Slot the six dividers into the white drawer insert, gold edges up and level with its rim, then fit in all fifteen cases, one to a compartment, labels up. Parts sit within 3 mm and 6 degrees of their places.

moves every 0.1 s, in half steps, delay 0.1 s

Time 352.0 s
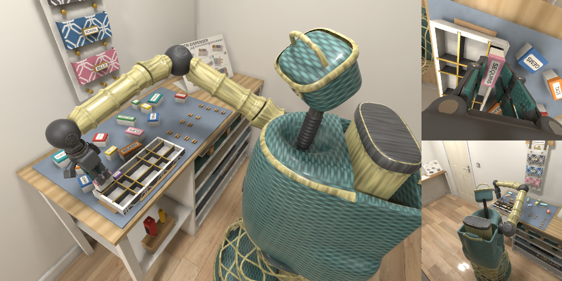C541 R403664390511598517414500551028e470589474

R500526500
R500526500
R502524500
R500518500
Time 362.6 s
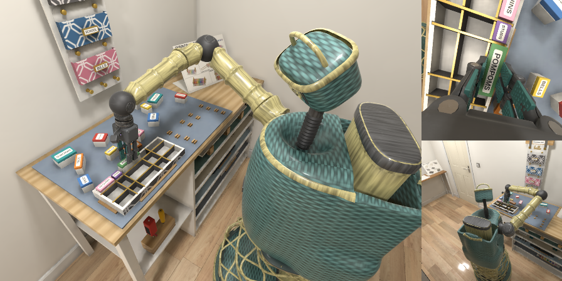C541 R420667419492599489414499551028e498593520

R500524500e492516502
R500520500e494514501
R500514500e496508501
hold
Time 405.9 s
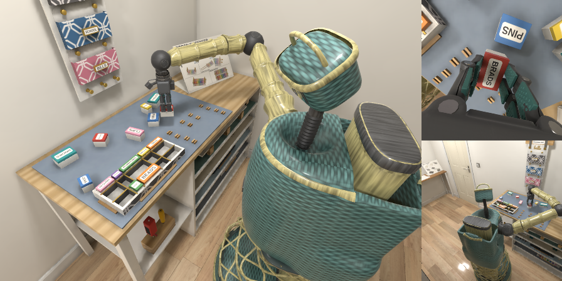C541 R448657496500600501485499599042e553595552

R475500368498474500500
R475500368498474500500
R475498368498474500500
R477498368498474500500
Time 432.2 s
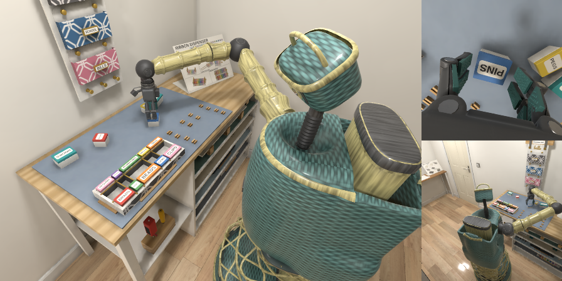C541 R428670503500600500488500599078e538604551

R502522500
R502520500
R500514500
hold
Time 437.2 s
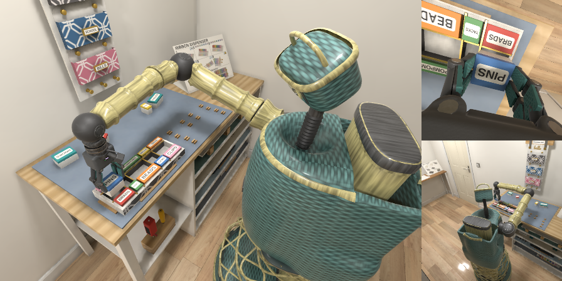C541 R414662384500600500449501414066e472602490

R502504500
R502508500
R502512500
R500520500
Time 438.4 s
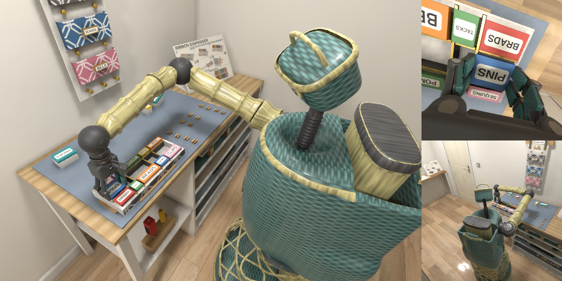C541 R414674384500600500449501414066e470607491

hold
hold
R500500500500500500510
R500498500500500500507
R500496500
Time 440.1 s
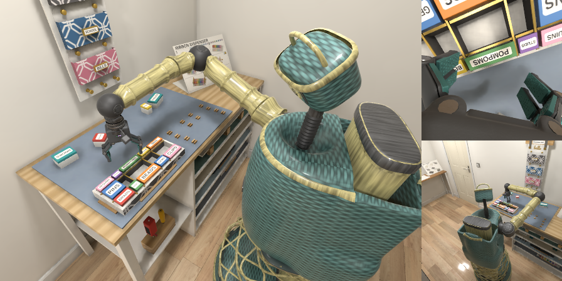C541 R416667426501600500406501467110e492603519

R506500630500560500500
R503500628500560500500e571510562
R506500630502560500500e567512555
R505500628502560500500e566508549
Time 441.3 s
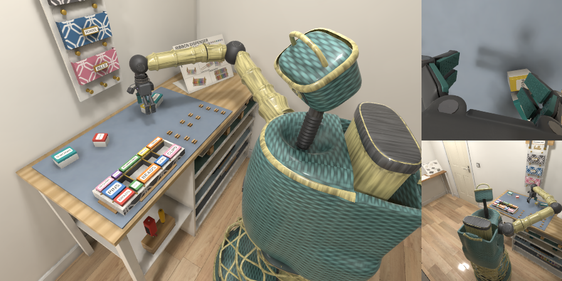C541 R421667513501600500452501588110e535608551

R504502622502560500500e530512514
R503512608502558502500
R503522589502554502500
R502524567502544500500
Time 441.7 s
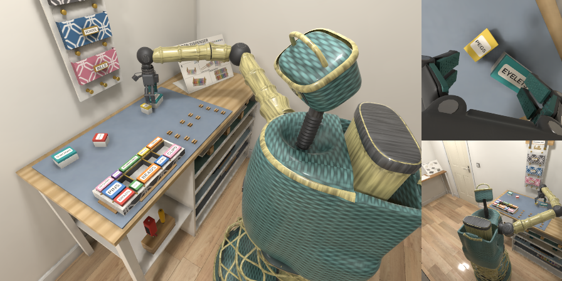C541 R422668540500600499497501600110e542611554

R500518547502532500500
R499510525502518500500
R500502510502508500500
hold
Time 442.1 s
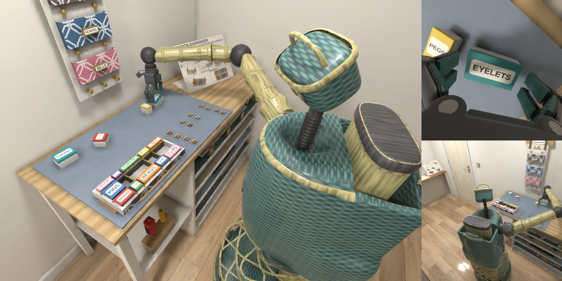C541 R423673552501600500523500597110e543613555

hold
hold
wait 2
R501498496
hold
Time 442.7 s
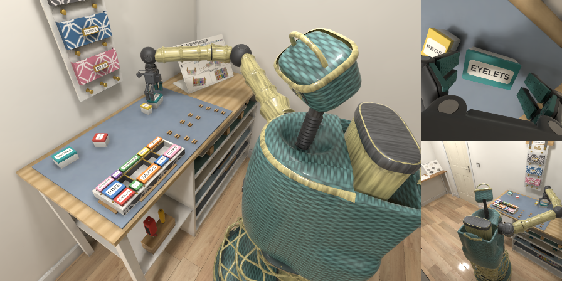C541 R423673552501600500524500597110e543613555

hold
hold
R500508498
R498514498
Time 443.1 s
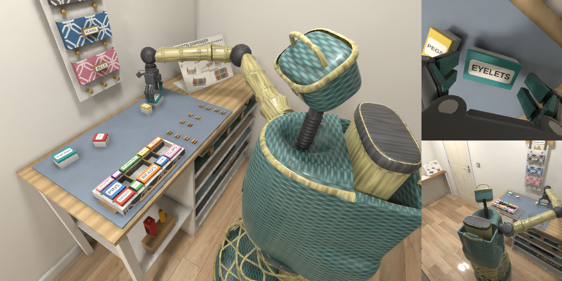C541 R423673552501600500524500597110e543613555

R498518498
R500516498
R502510498
R500504498
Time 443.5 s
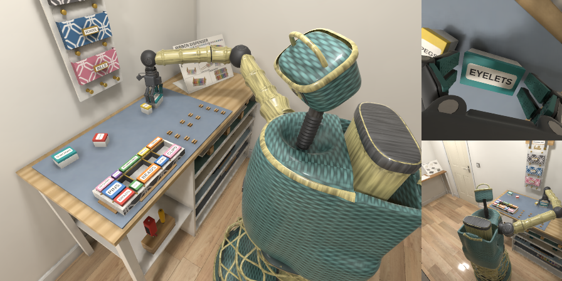C541 R422677552501600500524500597110e542614555

R500500498
hold
R500498498500500502484
hold
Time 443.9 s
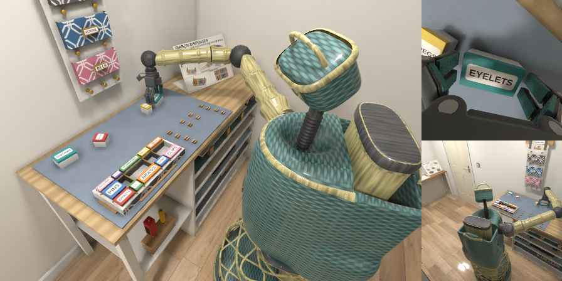C541 R422677552500600500524500597109e542614555

R502500500500500500500
hold
hold
R500500498500500500494
hold
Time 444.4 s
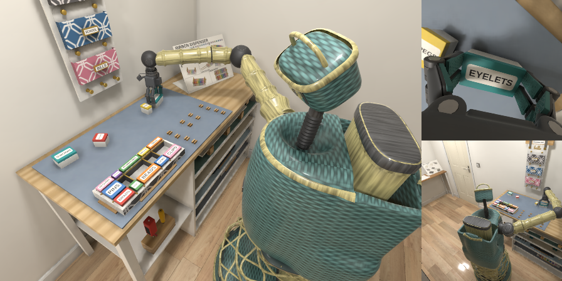C541 R422677552500600500524500597098e543614555

hold
R500476500
R500452498
R500430492
R501426484
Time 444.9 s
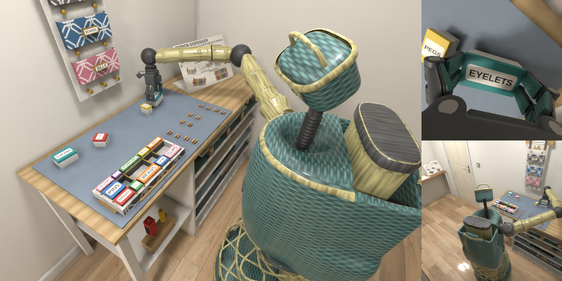C541 R422672552500600500524500597098e543612555

R502442461
R506468433500502498500e497490497
R507486402500504498500
R507496382500506500500
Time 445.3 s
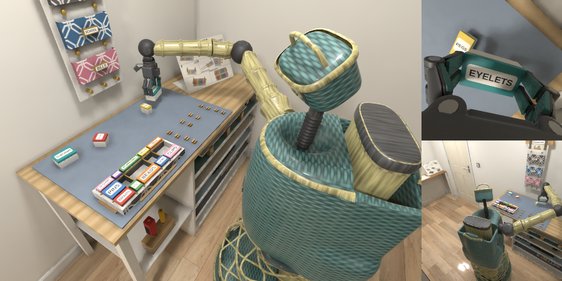C541 R423660543500600501524499597098e543608554

R508498369500508500500
R508498367498508500500
R508498369498508498500
R508498369498508498500e465480479
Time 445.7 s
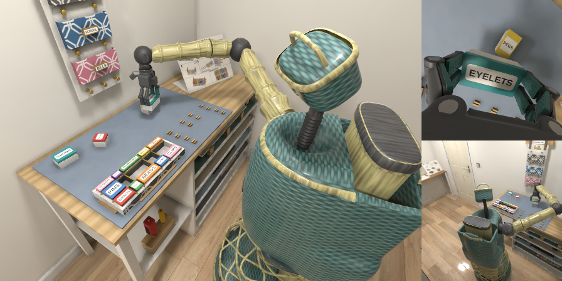C541 R424660516500600501530499596098e540604551

R508498365498510500500e460480476
R508500365498510500500e455478471
R508498367498510500500e452474466
R508500367498510500500e448470460
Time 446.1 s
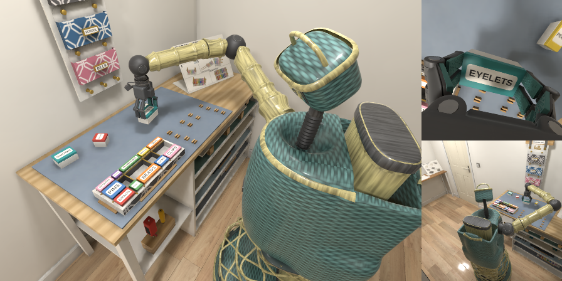C541 R426660487500600501536499593098e531598546

R508500369500510498500e443470455
R508498367500510498500e440470450
R508498367498508500500
R508498367498508500500
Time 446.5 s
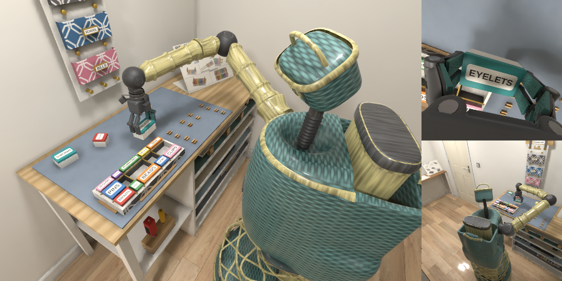C541 R428660458500600501544499590098e518591536

R508500369498508500500
R507502374498506500500e438476434
R506504388498504500500e444484439
R506510405498504500500e451488443
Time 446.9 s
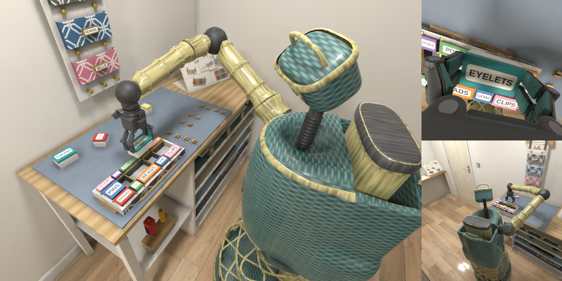C541 R429660433500600501548499588098e505584521

R505516427
R503518448498502500500
R500510471
R499502488
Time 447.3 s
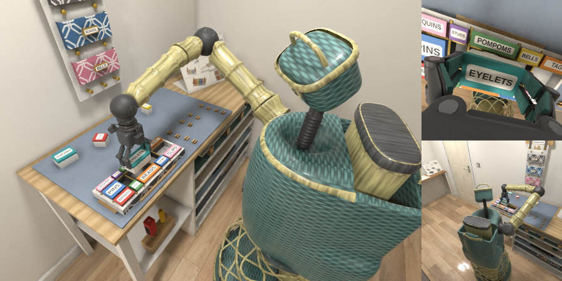C541 R430663413500600501551499586098e496582511

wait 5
R500500500
hold
hold
hold
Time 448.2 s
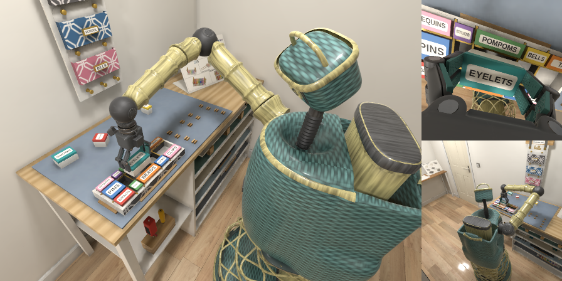C541 R430664412500600500551500586098e495582510

R502502502500502500500
R503506503
hold
R500502500
R500506498
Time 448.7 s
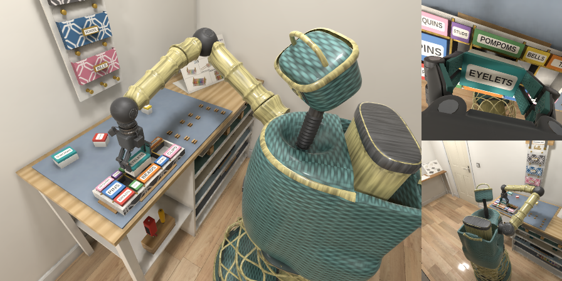C541 R430665412500600500551500586098e495583511

R500512500
R500518500
R500524500
R500526500
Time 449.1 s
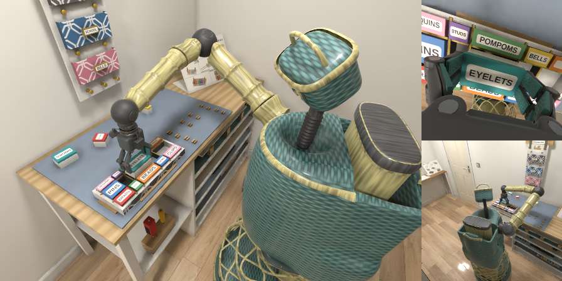C541 R430667412500600500551500586098e495584511

R500524500
R502524498
R502524498
R500520500
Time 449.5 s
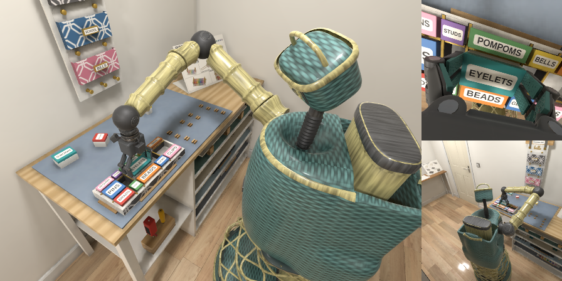C541 R430672412500600500551500586098e493586511

R500512500
hold
hold
R500502500500500500510
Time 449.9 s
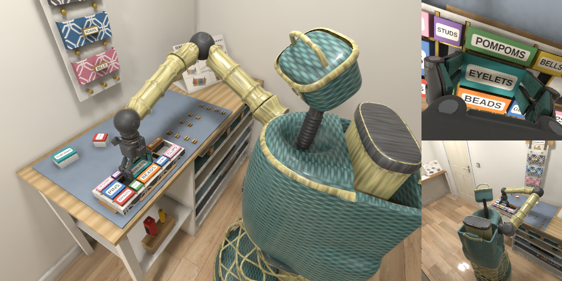C541 R430676412500600501551500586098e492587510

R500500500500500500507
R500498500
R500492498
R498478498e505500505
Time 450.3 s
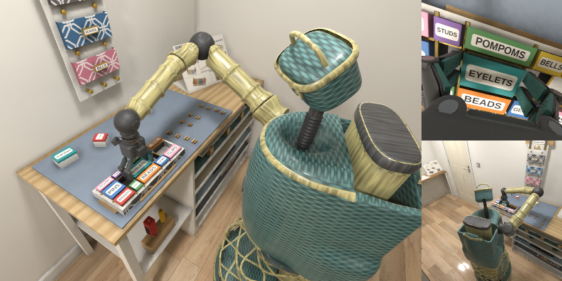C541 R430676412500600501551500586105e492587510

R492466502500500500489
R475468507
R451476509500502500500
R421488515
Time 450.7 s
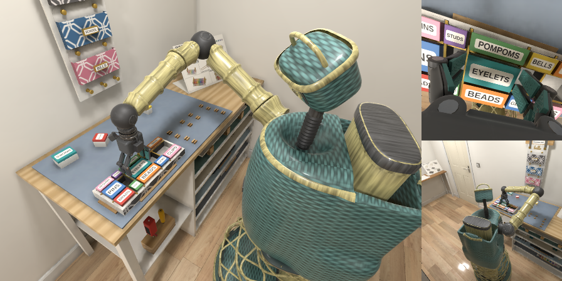C541 R428670413499600501551500586094e493586510

R398498520500502500500
R386502523500504500500
R382502524500504500500
R380500524500504502500e455534463
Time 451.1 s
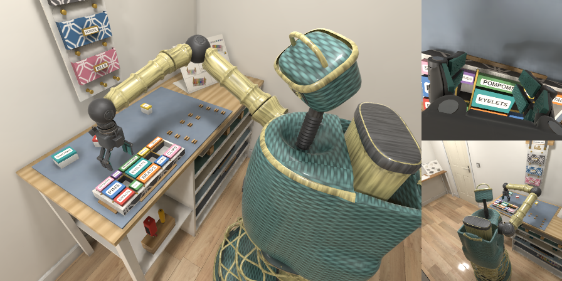C541 R407669417500600500553499585094e487589505

R381502526500506502500
R381502526500506502500
R380502524500504502500
R382502524500504502500
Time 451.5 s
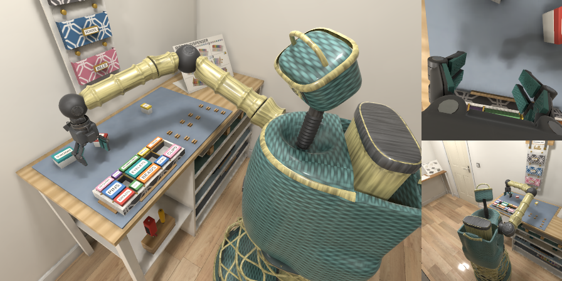C541 R380669423501600500556499583094e476597495

R389502524
R404504521501502504500
R421506515503502503500
R439510511
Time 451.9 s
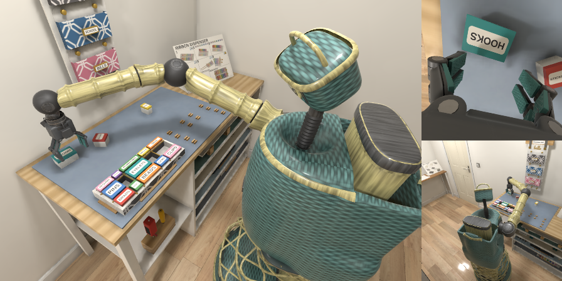C541 R357669429501600499558500581094e465606479

R455514508500502502500
R473510506500502502500
R488504503
hold
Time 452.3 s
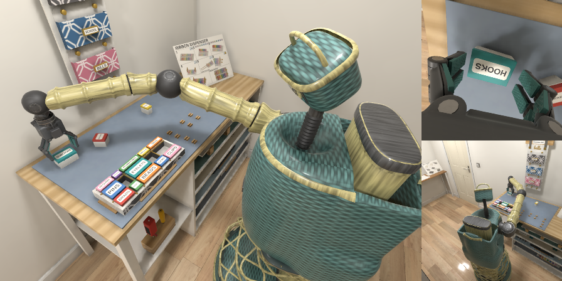C541 R346671431501600500559500581094e460612469

hold
hold
R500508500
R500514500
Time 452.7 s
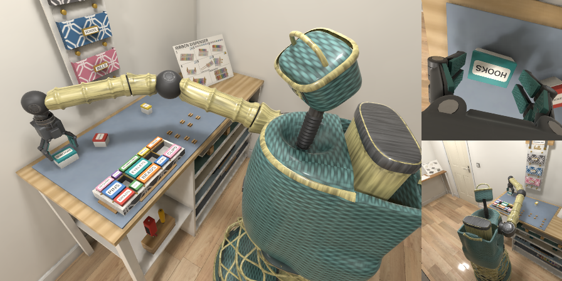C541 R346671431500600500559500581094e460612468

R500518498
R502516498
R502512498
R500506500
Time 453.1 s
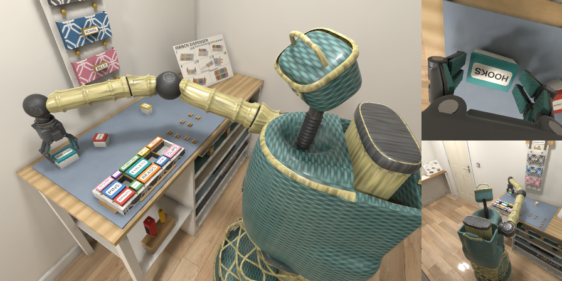C541 R346674431500600500559500581094e460613469

hold
hold
R502500500500500500484
hold
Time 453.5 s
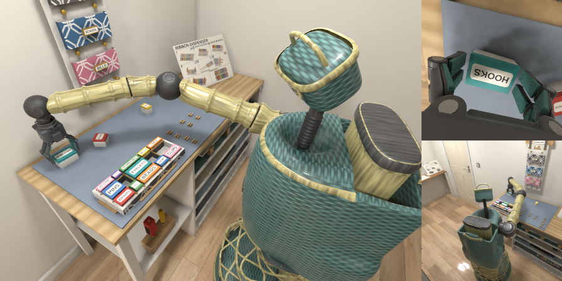C541 R346675431500600500559500581094e460614469

R500500500
hold
hold
R500500500500500500494
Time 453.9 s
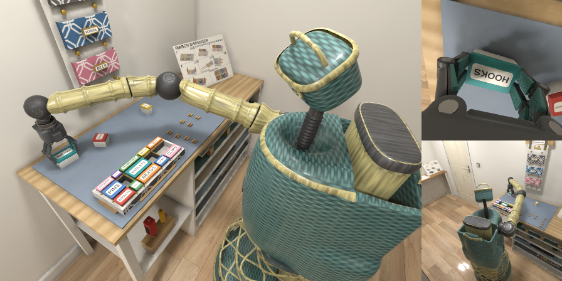C541 R346676431500600500559500581082e460614469

hold
hold
R500478500
R500456500
R504434499500498500500
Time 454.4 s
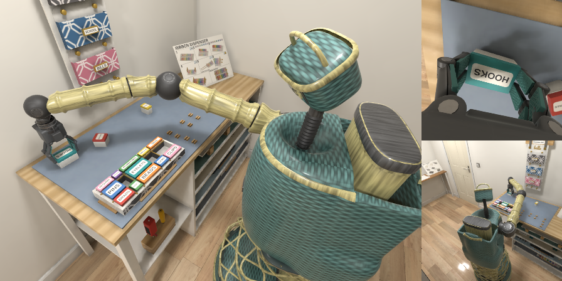C541 R346675431500600500559499581082e460613469

R508426498500494500500
R519440502500482500500
R536466504500466500500
R555486510500448500500
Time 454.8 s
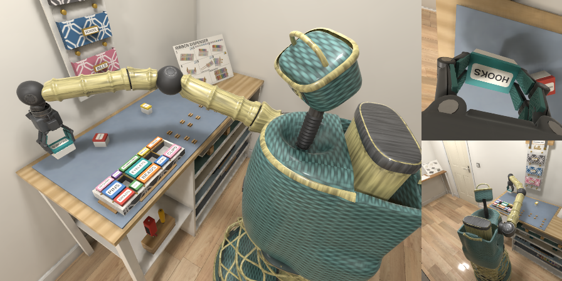C541 R348660431500600500554500584082e462606469

R572494513500434500500
R587496512498426500500
R593498513498422498500
R595498514500422498500
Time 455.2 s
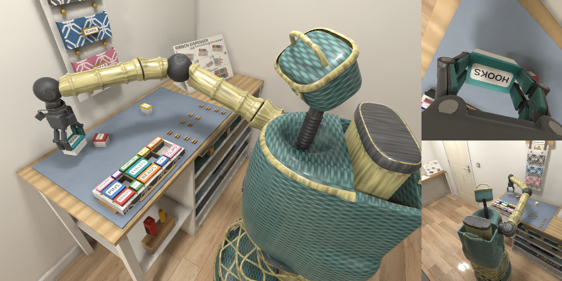C541 R363659433499600501509499600082e471601488

R597498512500422498500
R597498512500420498500
R597498514500420498500
R595498514500422498500
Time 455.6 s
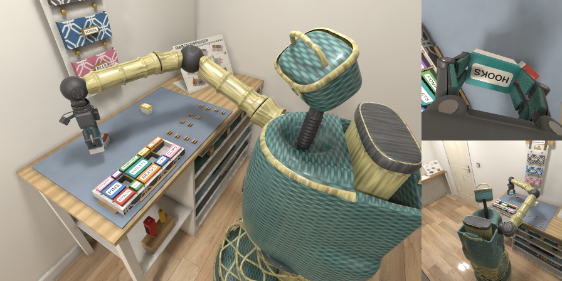C541 R384659436499600501450499587082e482599506

R595500514500420498500
R595500514500420498500e548516561
R597500514500422498500e548520559
R597498514502422498500e549520557
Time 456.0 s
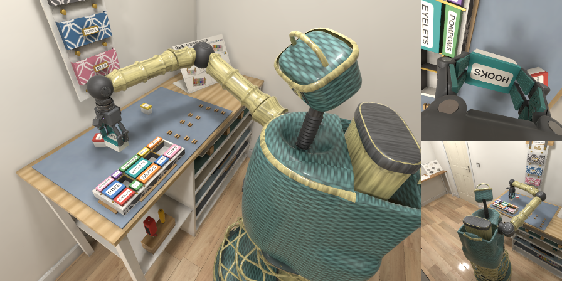C541 R405659439499600500409499542082e494601521

R595498512502422498500
R593500513500420498500
R591500513499420496500
R585500512501422496500
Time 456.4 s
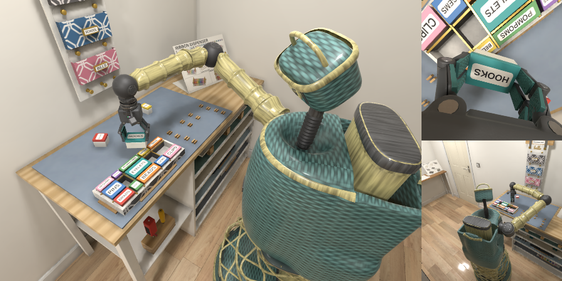C541 R426658441499600501401499483082e506604533

R574502509502422498500
R561506507500430498500e529526529
R551512507500440498500
R538518504500452498500
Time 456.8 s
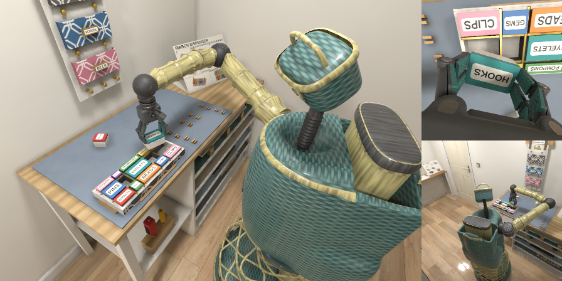C541 R442659443499600501423500437082e514608541

R527516500500466498500
R516510501500480500500
R508504500500492500500
hold
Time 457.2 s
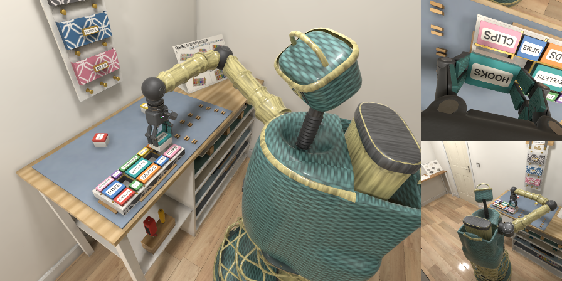C541 R450662444500600500448500415082e518612544

hold
hold
R500498500
R500500500
R500504498
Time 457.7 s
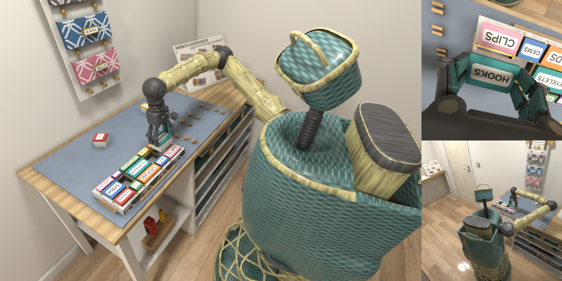C541 R450662445500600500449500414082e518612544

R500508498502500502500
R500510498
R500516500
R500522500
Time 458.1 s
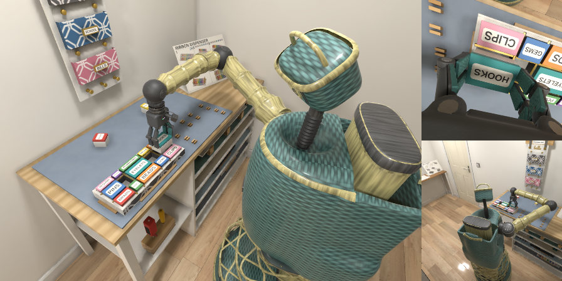C541 R450664444499600501449501414082e517612543

R500526500
R502524498
R502524498
R500524500e499518504
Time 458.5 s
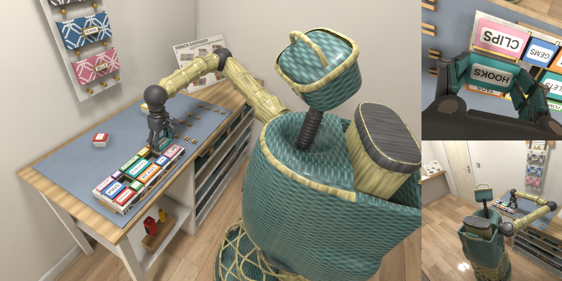C541 R450670444499600501449501414082e517614544

R500522500
R500516500
R500508498
hold
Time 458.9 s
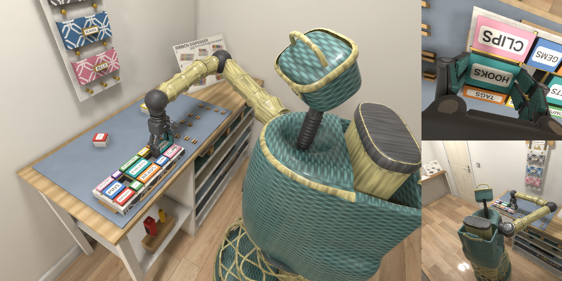C541 R450675444499600501449501414082e517617544

hold
hold
R500498500500500500510
R500498500500500500507
R500496500
